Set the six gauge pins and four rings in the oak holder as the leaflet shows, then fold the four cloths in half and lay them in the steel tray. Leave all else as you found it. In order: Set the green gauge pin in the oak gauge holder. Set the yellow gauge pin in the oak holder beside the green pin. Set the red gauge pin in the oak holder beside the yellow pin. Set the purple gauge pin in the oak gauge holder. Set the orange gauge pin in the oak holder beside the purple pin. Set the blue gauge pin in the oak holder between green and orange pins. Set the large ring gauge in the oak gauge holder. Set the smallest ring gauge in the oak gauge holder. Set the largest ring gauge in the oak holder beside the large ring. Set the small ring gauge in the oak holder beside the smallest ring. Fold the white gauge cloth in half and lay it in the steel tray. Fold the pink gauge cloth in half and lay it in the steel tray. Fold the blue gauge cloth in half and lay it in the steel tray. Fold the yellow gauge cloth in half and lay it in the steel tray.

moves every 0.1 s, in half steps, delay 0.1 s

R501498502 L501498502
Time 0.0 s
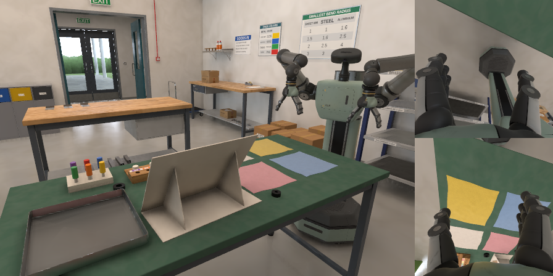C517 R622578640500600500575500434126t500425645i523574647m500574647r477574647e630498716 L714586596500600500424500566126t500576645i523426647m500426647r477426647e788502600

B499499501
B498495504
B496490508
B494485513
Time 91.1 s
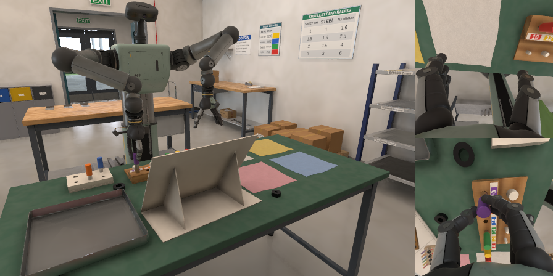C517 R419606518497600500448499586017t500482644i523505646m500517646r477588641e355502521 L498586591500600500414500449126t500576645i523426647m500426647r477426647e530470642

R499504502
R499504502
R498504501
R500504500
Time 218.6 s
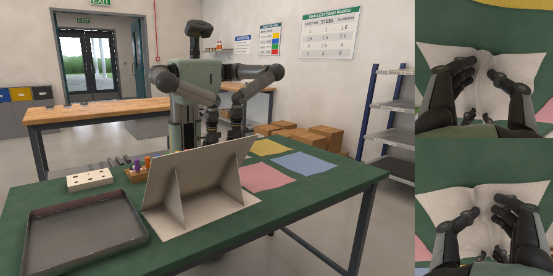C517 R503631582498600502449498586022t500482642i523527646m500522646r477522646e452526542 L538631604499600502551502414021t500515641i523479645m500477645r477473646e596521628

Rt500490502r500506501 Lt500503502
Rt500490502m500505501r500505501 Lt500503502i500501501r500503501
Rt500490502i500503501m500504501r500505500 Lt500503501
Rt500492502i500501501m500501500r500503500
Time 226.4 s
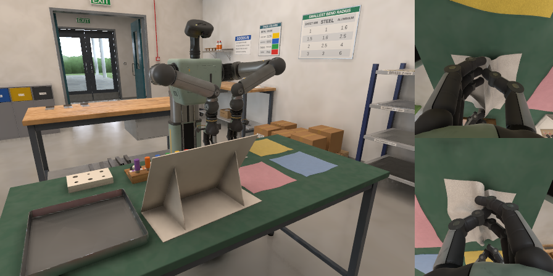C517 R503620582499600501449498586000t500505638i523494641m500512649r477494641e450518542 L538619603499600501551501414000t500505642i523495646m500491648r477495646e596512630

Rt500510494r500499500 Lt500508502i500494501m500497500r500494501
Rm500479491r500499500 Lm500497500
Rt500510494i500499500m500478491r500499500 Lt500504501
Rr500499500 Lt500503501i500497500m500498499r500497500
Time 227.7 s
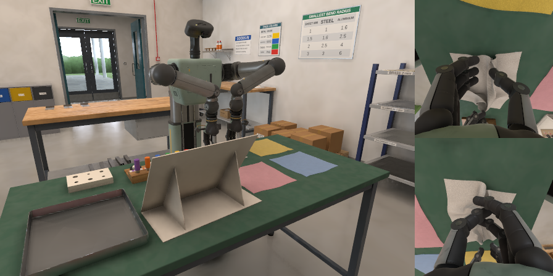C517 R503620582499600501449498586000t500506640i523490641m500514650r477490641e450518542 L538620602499600501551501414019t500519645i523483647m500483647r477483647e595512629

Ri500499500 L495500497t500501500i500499500m500499500r500499500
L496500499t500504500i500496500m500496500r500496500
Rt500514490i500499500 L498500499t500501500i500499500m500499500r500499500
L498500499t500505500i500495500m500496500r500496500
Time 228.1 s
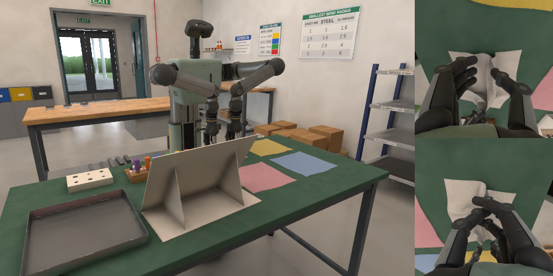C517 R503620582499600501449498586000t500506641i523489641m500514651r477489641e450518542 L537620601499600501551501414025t500522645i523480647m500479647r477479647e595513628

Rt500515490 L496500499t500501500i500499500m500499500r500499500
L496500499501500502500t500504500i500496500m500496500r500496500
L498500499t500501500i500499500m500499500r500499500
L498502501t500505500i500496500m500496500r500496500
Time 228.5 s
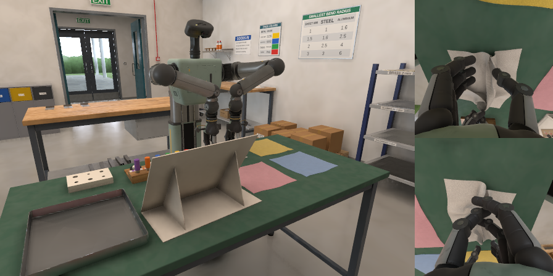C517 R503620582499600501449498586000t500506641i523488641m500515651r477489641e450518542 L536620600499600502551502414031t500525645i523476647m500477647r477476647e594513628

Rm500472488 Lt500507500i500493500m500493500r500493500
L499504502t500510500i500490500m500490500r500490500
L498506501t500511500i500489500m500489500r500489500
L500512500
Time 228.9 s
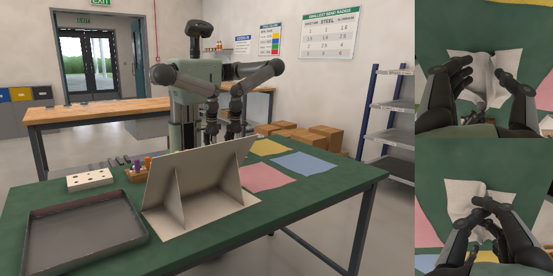C517 R503620582499600501449498586000t500506641i523488641m500515651r477489641e450518542 L536621600499600502551502414044t500531645i523470647m500470647r477470647e594514628

L501516502
L499518502
L499518502
L499520502
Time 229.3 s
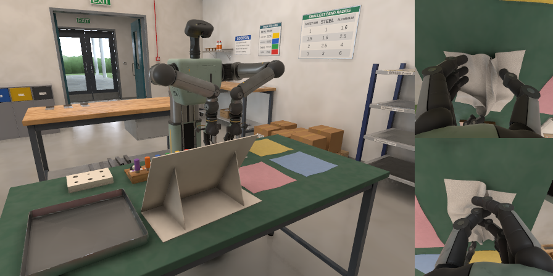C517 R503620582499600501449498586000t500506641i523488641m500515651r477489641e450518542 L536625600499600502551502414059t500539645i523462647m500463647r477462647e594516627

L501518502
L500516500
L499516502
L499512502
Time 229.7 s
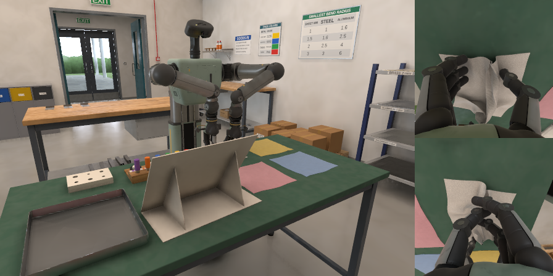C517 R503620582499600501449498586000t500506642i523488641m500515651r477489641e450518542 L536629600499600502551502414059t500539645i523462647m500462647r477462647e594519626

L500506500
hold
L499504502502500499500
Lt500502500
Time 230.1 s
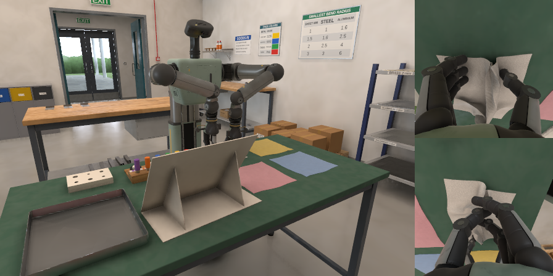C517 R503619582499600501449498586000t500507641i523488641m500515651r477489641e450518542 L536630600499600501551501414059t500539645i523462647m500462647r477462647e594520626

hold
hold
hold
hold
Lr500499500
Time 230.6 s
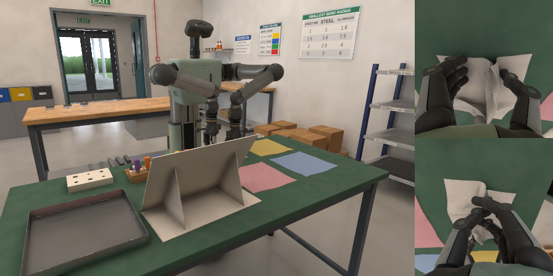C517 R503620582499600501449498586000t500506642i523488641m500515651r477489641e450518542 L536630600499600501551501414059t500539645i523462647m500462647r477462646e593520626

Lt500502501r500499499
hold
Lm500499500
hold
Lr500500501
Lt500503501
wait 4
Lt500501500
Lt500494499i500503499m500503499r500503499
Lt500488498i500506499m500506499r500506499
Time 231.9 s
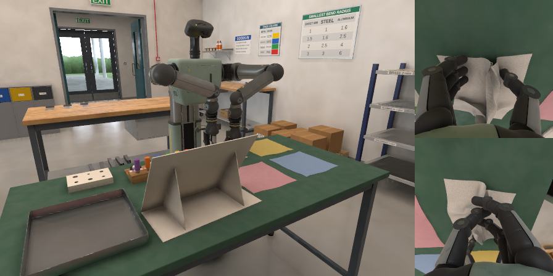C517 R503620582499600501449498586000t500506641i523488641m500515651r477489641e450518542 L536630600500600501551501414060t500539645i523462647m500462647r477462647e593520626

Lt500483497i500509499m500509499r500509499
Lt500485498
L497504505i500506500m500506500r500506500
Li500504500m500505500r500505500
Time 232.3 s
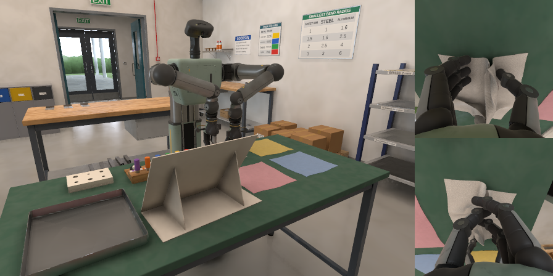C517 R503620582499600502449498586000t500506642i523488641m500515651r477489641e450518542 L536630600499600501551501414043t500530644i523469646m500469646r477468646e593520626

Lt500497500m500503500
Lt500499501
Lt500501501
Li500500501m500500501
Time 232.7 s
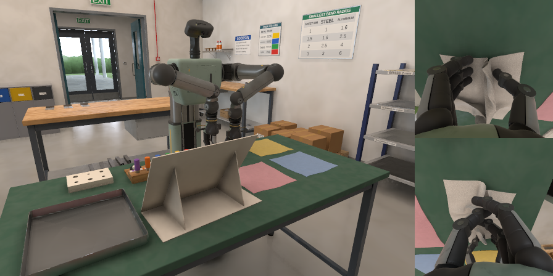C517 R503619582499600501449498586000t500507641i523488641m500515651r477489641e450518542 L536630600499600502551502414036t500526643i523472646m500472646r477470646e593521626

Lt500503501i500499501m500499501r500500501
Lt500506501i500497500m500497500r500498500
Lt500507501i500496500m500496500r500497500
Lt500508501i500495500m500495500
Lt500510502i500496501m500496501r500496501
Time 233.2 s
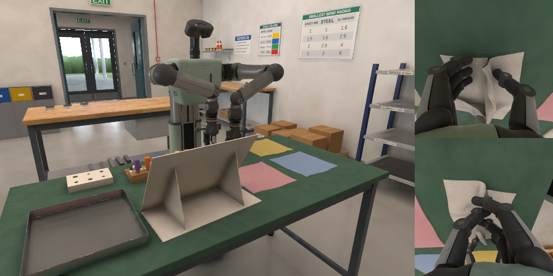C517 R503620582499600501449498586000t500506642i523488641m500515651r477489641e450518542 L536630600499600502551502414039t500527643i523470646m500470646r477470646e593521626

Lt500511502i500496501
Lt500511502m500497501
Lt500509503i500500501m500499501r500499501
hold
Lt500502501i500502500m500502500r500502500
Lt500499500
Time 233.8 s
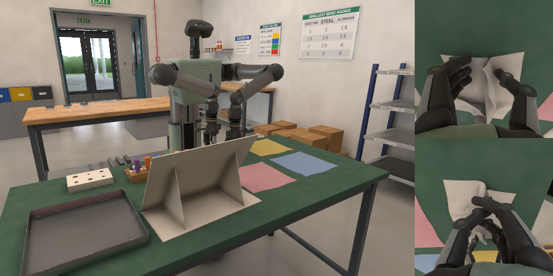C517 R503619582499600501449498586000t500507641i523488641m500515651r477489641e450518542 L536630600499600502551502414043t500530645i523469647m500469647r477469647e593520626

Lt500489497i500507498m500507498r500507498
Lt500482495i500511498m500511498r500511498
Lt500477492i500513497m500513497r500514497
Lt500481494i500511498m500510498
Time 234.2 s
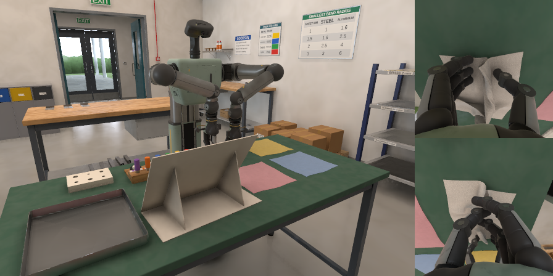C517 R503620582499600502449498586000t500506641i523488641m500515651r477489641e450518542 L536630600499600502551502414032t500524643i523474646m500474646r477474646e593521626

Lt500489497i500508499m500508499r500511498
Lt500498501r500507499
Lt500503504i500501501m500501501r500504501
Lt500506504i500499501r500502501
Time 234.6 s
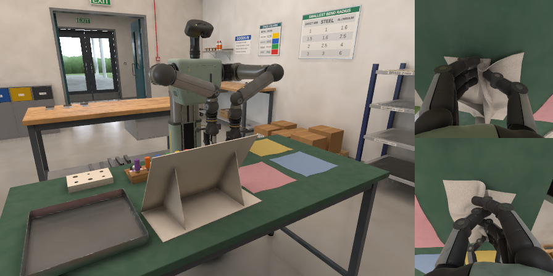C517 R503619582499600501449498586000t500506641i523488641m500515651r477489641e450518542 L536631600499600502551503414005t500507638i523485644m500484644r477483644e593521626

Li500499501m500499501
Lt500507503i500498501m500499501r500501500
Lt500509504i500499502m500499502r500500501
Lt500505503i500498501m500498501r500499501
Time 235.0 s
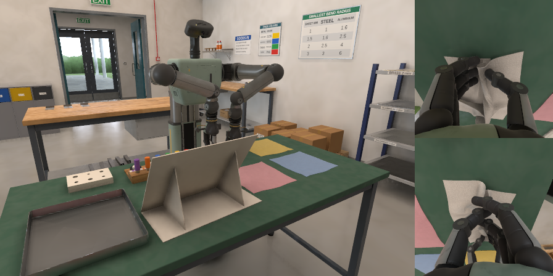C517 R503620582499600501449498586000t500507641i523488641m500515651r477489641e450518542 L536631600499600502551502414010t500511641i523484645m500484645r477482646e593521626

Lt500500501i500500501m500499500r500501500
Lt500495499i500502500m500501500r500503500
Li500501500
Lt500498500r500502500
Lt500500501
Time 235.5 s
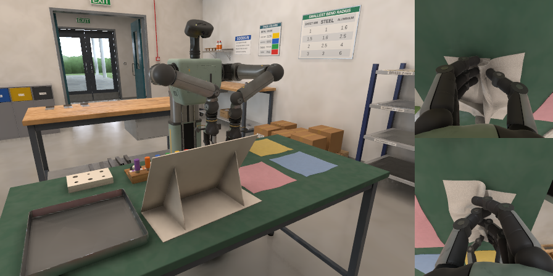C517 R503620582499600501449498586000t500506641i523488641m500515651r477489641e450518542 L536630600499600502551502414010t500512643i523484646m500484646r477482646e593521626

Lt500501501m500499500
Li500499500r500501500
Lt500502501
hold
hold
Lt500503501i500499501m500499501
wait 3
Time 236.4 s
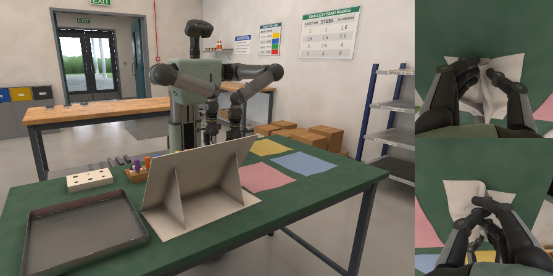C517 R503620582499600501449498586000t500506641i523488641m500515651r477489641e450518542 L536630600499600502551502414011t500513643i523484646m500484646r477482646e593521626

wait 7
Lr500500501
hold
hold
hold
hold
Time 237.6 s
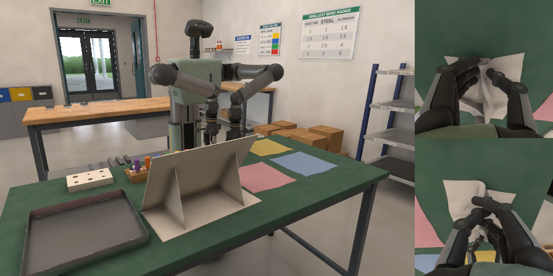C517 R503620582499600501449498586000t500506641i523488641m500515651r477489641e450518542 L536630600499600502551502414012t500513644i523484646m500484646r477482647e593521626

Lt500502501
hold
hold
hold
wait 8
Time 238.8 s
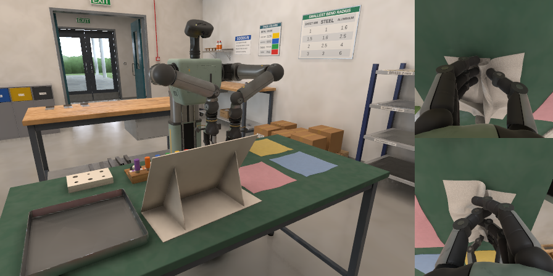C517 R503620582499600501449498586000t500506641i523488641m500515651r477489641e450518542 L536630600499600502551502414012t500513644i523484646m500484646r477482647e593521626

hold
hold
hold
hold
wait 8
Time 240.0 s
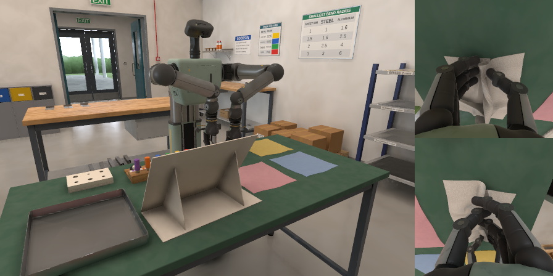C517 R503620582499600501449498586000t500506641i523488641m500515651r477489641e450518542 L536630600499600502551502414010t500513644i523485646m500485646r477482646e593521626

hold
Lt500499500i500501500m500501500r500502500
Lt500496499i500502499m500502499r500503499
Lt500495499i500503499r500504499
Lm500502499
hold
Lm500502500r500505499
hold
Li500501500
Lt500496499
hold
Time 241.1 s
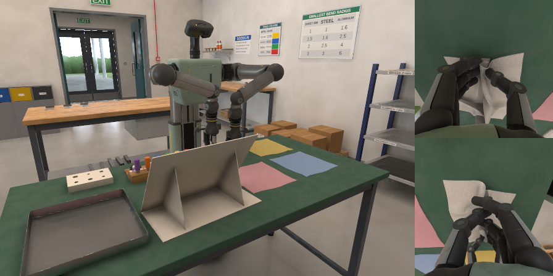C517 R503620582499600501449498586000t500507641i523488641m500515651r477489641e450518542 L536630600499600502551502414007t500511644i523487645m500487645r477482646e593521626

Lm500501500
Li500501500
Lr500506499
Lt500496498
Lm500501500
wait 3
Lt500497499
hold
hold
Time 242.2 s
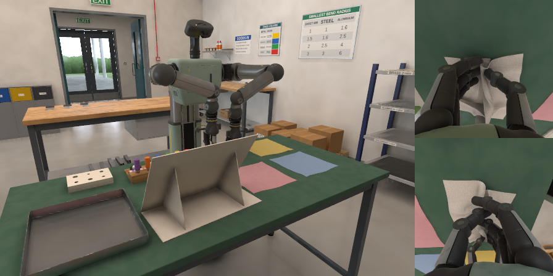C517 R503620582499600501449498586000t500507641i523488641m500515651r477489641e450518542 L536630600499600502551502414004t500509643i523488645m500488645r477483646e593521626

hold
hold
hold
hold
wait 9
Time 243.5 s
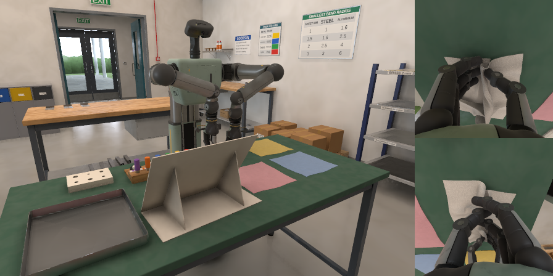C517 R503620582499600501449498586000t500507641i523488641m500515651r477489641e450518542 L536630600499600502551502414004t500509643i523488645m500488645r477483646e593521626

hold
hold
hold
hold
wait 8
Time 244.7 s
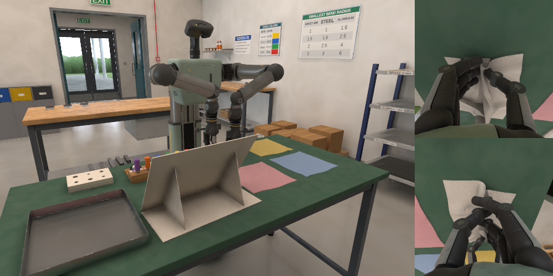C517 R503620582499600501449498586000t500507641i523488641m500515651r477489641e450518542 L536630600499600502551502414004t500509643i523488645m500488645r477483646e593521626

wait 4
L501502502t500496499i500501500m500501500r500506499
L501500502
L500498500t500495499i500502500m500502500
L498496501r500505499
Li500502499m500503499r500504499
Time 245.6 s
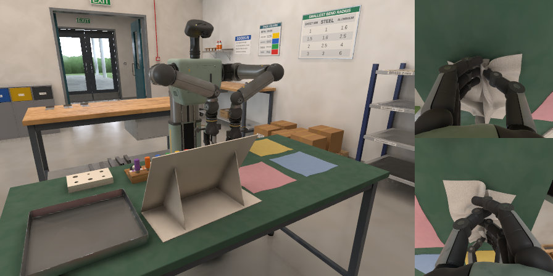C517 R503620582499600501449498586000t500507641i523488641m500515651r477489641e450518542 L536630600499600502551502414002t500507643i523489645m500488646r477487646e593520626

L499498502t500496498i500503499m500504499r500503499
hold
hold
Lt500496499
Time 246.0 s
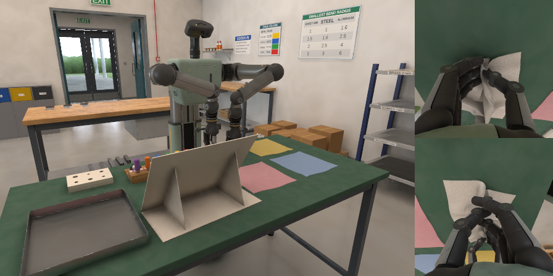C517 R503620582499600501449498586000t500506641i523488641m500515651r477489641e450518542 L536630600499600502551502414001t500506643i523490645m500488646r477490645e593520626

hold
hold
Lr500502500
Lt500496498i500502500m500505499
hold
Lt500495498
Li500503499
Lm500505498r500502499
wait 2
Lr500501500
hold
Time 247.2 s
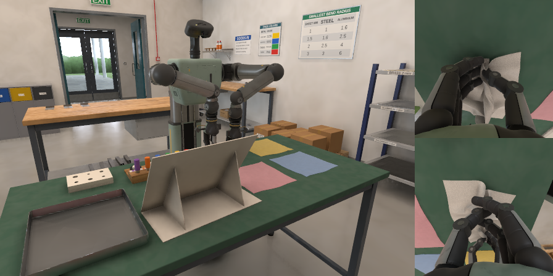C517 R503620582499600501449498586000t500506641i523488641m500515651r477489641e450518542 L536630600499600502551502414000t500506643i523491645m500488646r477492645e593520626

hold
hold
hold
hold
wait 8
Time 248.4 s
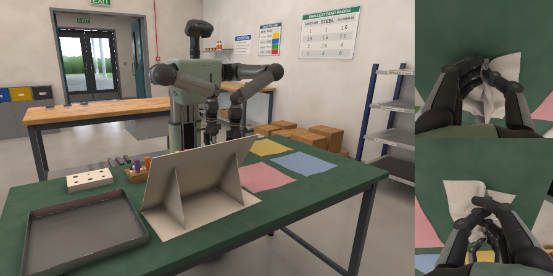C517 R503620582499600501449498586000t500507641i523488641m500515651r477489641e450518542 L536630600499600502551502414000t500506643i523491645m500488646r477492645e593520626

hold
hold
hold
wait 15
L499498502
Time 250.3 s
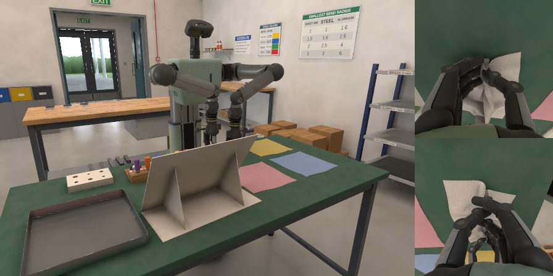C517 R503620582499600501449498586000t500507641i523488641m500515651r477489641e450518542 L536630600499600502551502414000t500506643i523491645m500488646r477492645e593520626

L499496502
L501494504
L501490504
L501488504
L501486504
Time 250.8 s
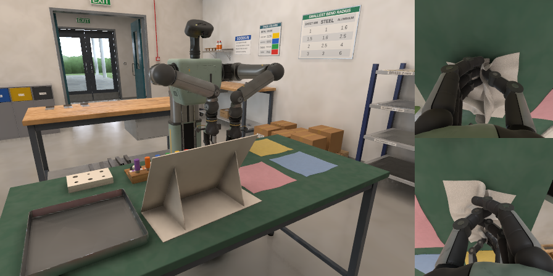C517 R503620582499600501449498586000t500506641i523488641m500515651r477489641e450518542 L536629600499600502551502414000t500506643i523491645m500488646r477493645e594519626

L500484506
L500482506
L501480504
L501480502e501484504
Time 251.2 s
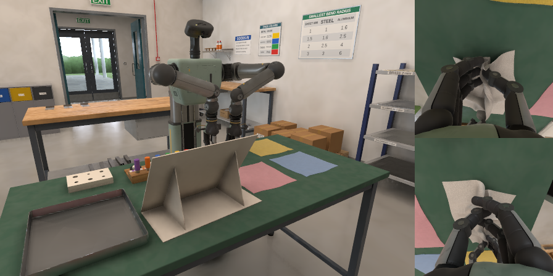C517 R503620582499600501449498586000t500506641i523488641m500515651r477489641e450518542 L537626601499600502551502414000t500506643i523491645m500488646r477493645e594517627

L499480504e499484502
L499480504e501484504
R498496501 L499480502
R498494501 L499482504
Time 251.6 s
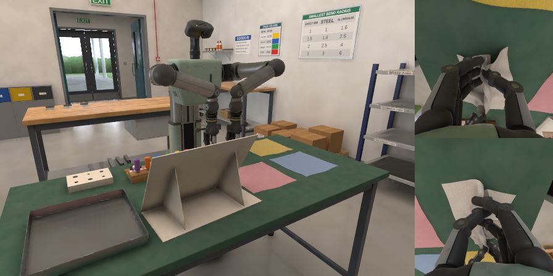C517 R503620582499600501449498586000t500507641i523488641m500515651r477489641e450518542 L537621602499600502551502414000t500506643i523491645m500488646r477493645e595514628

R501490502 L501480502
R501486502 L500478500
R499482502e503480503 L499478502
R499480502e501472502 L499476502
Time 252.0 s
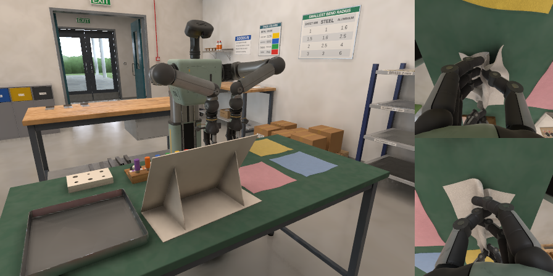C517 R503617582499600501449498586000t500506641i523488641m500515651r477489641e450516542 L537617602499600502551502414000t500506643i523491645m500488646r477493645e595510629

R499478502e501470504 L499474502
R498474501t500488504i500516506m500489495r500515506e497468503 L499472502
R499470502e494472502 L498470501
R499470502t500489503i500513505m500490496e495476504 L500468500
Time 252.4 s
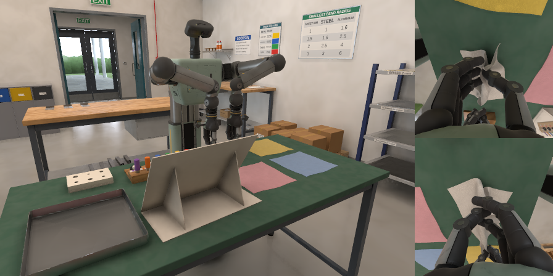C517 R503613582499600501449498586000t500505642i523491642m500514651r477491642e450510542 L537612602499600502551502414000t500506643i523491645m500488646r477493645e595507630

R498470501t500492502m500493497e495480504 L501468502
R501470502 L499470502
R501466502 L498470501
R499470502t500501499m500496498e496468507 L499472502
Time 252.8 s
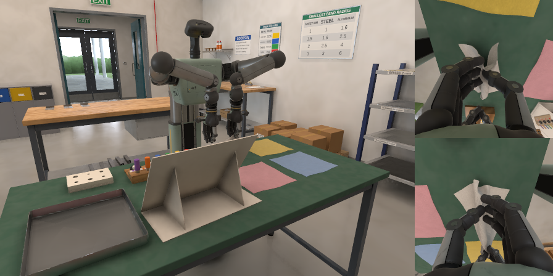C517 R503606582499600501449498586000t500493645i523504647m500509648r477503647e449505543 L537605602499600502551502414000t500506643i523491645m500488646r477493645e596502632

R499470502t500503499i500499500m500495498r500499500e497456511 L499470502
R499470502t500504499i500499499m500495498r500499499e497462511 L499472502
R498470501m500495498 L499474502
R499472502t500502499 L498476501
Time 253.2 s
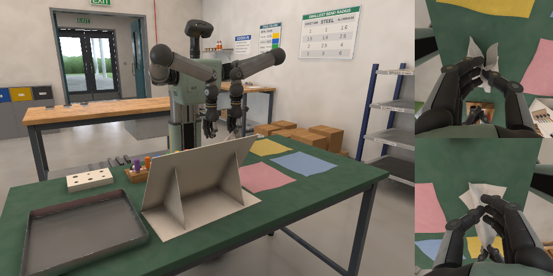C517 R503600582499600501449498586000t500494645i523503647m500508648r477503647e448497545 L537599602499600502551502414000t500506643i523491645m500488646r477493645e596498634

R499476502m500495498 L498478501
R498480501 L500480500
R498482501t500502499 L500484500
R501484502 L499486502
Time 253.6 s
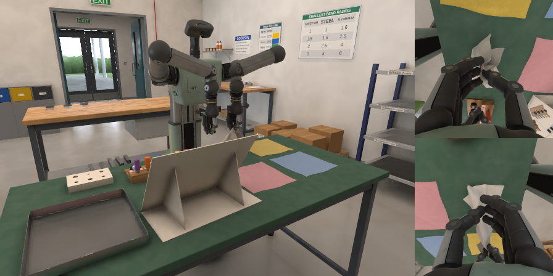C517 R503595582499600502449498586000t500494644i523503646m500508648r477502646e446494546 L537594602499600502551502414000t500506643i523491645m500488646r477493645e596496636

R501490502 L499490502
R499492502 L499494502
L498496501
hold
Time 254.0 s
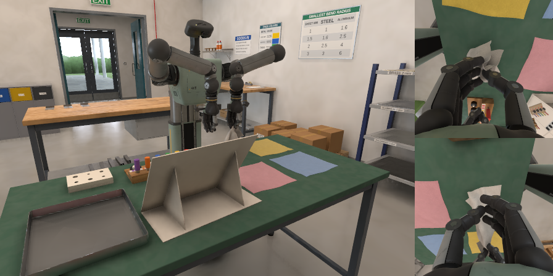C517 R503592582499600501449498586000t500494644i523503646m500508648r477502646e445493546 L537592602499600502551502414000t500506643i523491645m500488646r477493645e596494636

Rm500496498
hold
hold
hold
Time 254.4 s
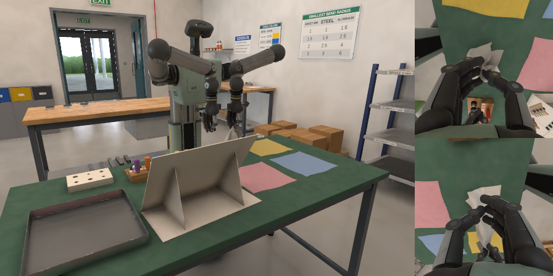C517 R503592582499600502449498586000t500494644i523503646m500508648r477502646e445493546 L537592602499600502551502414000t500506643i523491645m500488646r477493645e596494636

hold
hold
hold
hold
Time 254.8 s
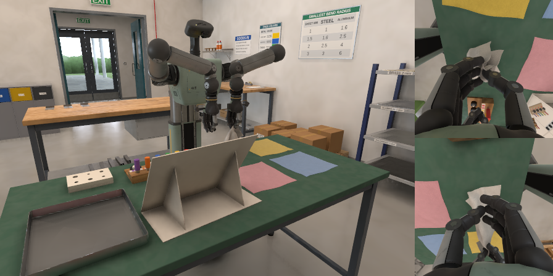C517 R503592582499600502449498586000t500494644i523503646m500508648r477502646e445493546 L537592602499600502551502414000t500506643i523491645m500488646r477493645e596494636

Rt500501499m500496498
Rt500490501i500511502m500507500r500511502
Rt500474502i500531503m500521501r500531503
Rt500463502i500535502m500534501r500535502
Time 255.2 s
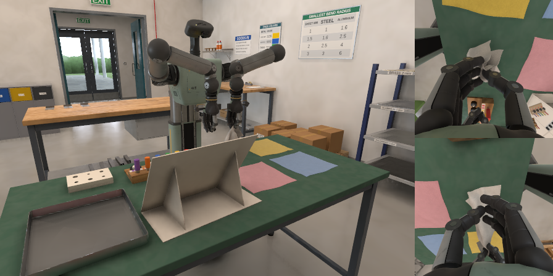C517 R503592582499600502449498586000t500493644i523505646m500509648r477504646e445493546 L537592602499600502551502414000t500506643i523491645m500488646r477493645e596494636

Rt500463500i500534499m500528500r500534499
Rt500474498i500522498m500520498r500522498
Ri500512498m500513498
Rt500494499
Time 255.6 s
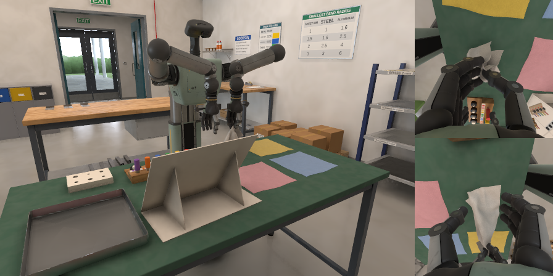C517 R503592582499600502449498586067t500456646i523543648m500541648r477543648e445493546 L537592602499600502551502414000t500506643i523491645m500488646r477493645e596494636

Rm500504499
Rm500501499
hold
hold
